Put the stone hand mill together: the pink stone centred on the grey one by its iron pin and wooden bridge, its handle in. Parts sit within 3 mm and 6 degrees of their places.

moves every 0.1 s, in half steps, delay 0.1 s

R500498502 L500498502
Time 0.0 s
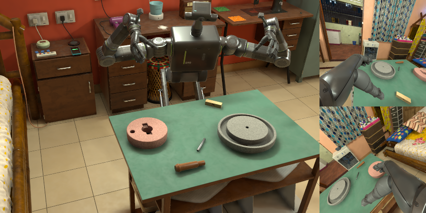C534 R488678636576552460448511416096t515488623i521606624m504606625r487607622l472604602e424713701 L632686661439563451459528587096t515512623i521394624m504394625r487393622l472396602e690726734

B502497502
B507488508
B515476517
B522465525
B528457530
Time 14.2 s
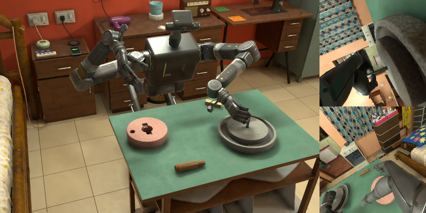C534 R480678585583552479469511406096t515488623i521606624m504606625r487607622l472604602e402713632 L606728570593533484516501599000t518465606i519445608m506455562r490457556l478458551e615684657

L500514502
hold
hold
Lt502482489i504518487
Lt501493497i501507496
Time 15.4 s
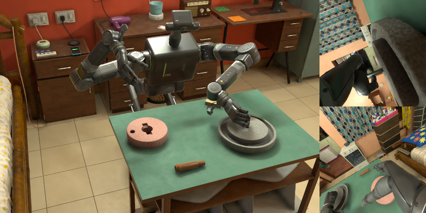C534 R480678585583552479469511406096t515488623i521606624m504606625r487607622l472604602e402713632 L606732570593533484516501599006t518469607i518440608m506455563r490457556l478458551e615686656

Lt499503499m500500506r500503505l501501503
Li500499500m500500506r500502506l501501506
Lm500501505
Lr500499503l500501504
L493490505r500500502l500500502
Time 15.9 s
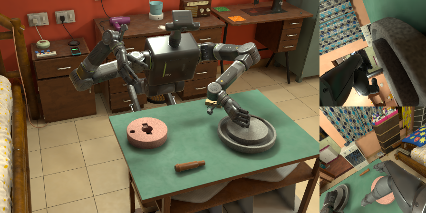C534 R480678585583552479469511406096t515488623i521606624m504606625r487607622l472604602e402713632 L606732570593533484516501599018t517476606i517430608m506456573r490460564l479461558e615686656

L481480507m500500501
L463466508e477478495
L453450509
L451428511
L457416511
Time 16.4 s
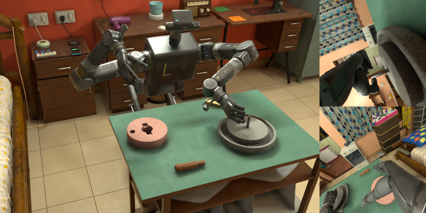C534 R480678584583552479469511406096t515488623i521606624m504606625r487607622l472604602e402713633 L599725571593533484516501599017t517476606i517431608m506456574r490460566l479461560e612682656

L463414508e473458508
L469426509
L477442508
L487458506
L494480503
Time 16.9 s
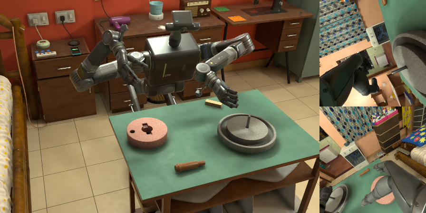C534 R480678584583552479469511406096t515488623i521606624m504606625r487607622l472604602e403713632 L590706573593534484516501599017t517476606i517431608m506456574r490460566l479461560e606673657

L498492502
hold
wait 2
Lt501502504i499496506
Lt501511514i498485515
Lt501524517i498473516
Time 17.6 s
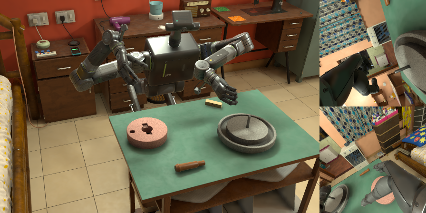C534 R480678585583552479469511406096t515488623i521606624m504606625r487607622l472604602e403713632 L589704573593533484516501599018t517476607i517429609m506456574r490460566l479461560e605672657

Lt498530512i499471508
Lt499525503
Lt498513499i501493499
hold
hold
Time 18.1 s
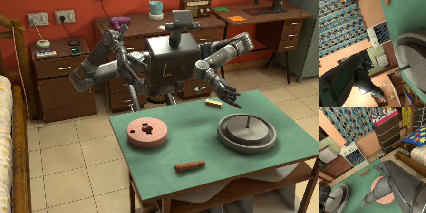C534 R480678585583552479469511406096t515488623i521606624m504606625r487607622l472604602e403713632 L589704573593533484516501599071t516512623i515396624m506456574r490460566l479461560e605672657

hold
Ri499500500m500493500r500499500
Ri497500500m500467494r500480501l501492504
Ri495500500m501445473r501448487l503463506
Ri495500500m502450457r502438457l507439486
Rm502474462r502460447l506448460
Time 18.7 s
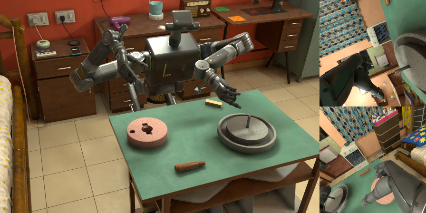C534 R480678585583552479469511406079t515488623i517605624m505559608r488566616l474578609e403713632 L589704573593533484516501599071t516512623i515396624m506456574r490460566l479461560e605672657

Rm501493479l504475456
Rm500498493r501499488
Rm500499495r500500498
Rm500500496r500500498
Rr500500498l501500498
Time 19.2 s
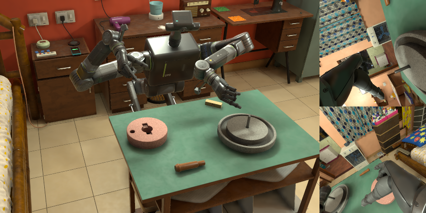C534 R480678585583552479469511406072t515488623i515605624m506543577r490540569l479538563e403713632 L589704573593533484516501599071t516512623i515396624m506456574r490460566l479461560e605672657

Rr500500498
R500498502502500498500t500505502i500490502r500500498l500501497 L498498502500502502500t499492501i499505501
R500498500505502495500t500511502 L494498503i499511501
R498500498510506488500i500491501 L486498504503504504500i500505500
R495504495517512479500t500505500i500496500 L477498506505508505500
R489508492526516470500t500502500 L467498507507512507500i500501499
